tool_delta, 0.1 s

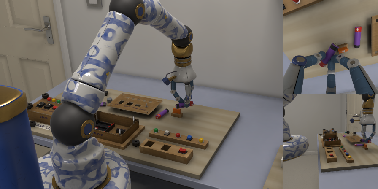R 111 671 1299, 2 100 2, -24 -1 97, 9, tips 0 -22 147, 6 5 146, -6 5 146. Base. Camera 766, -3 44 90, 100 7 0

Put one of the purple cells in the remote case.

R554509499499500516491t500511495i490493493m510493494 B500500500
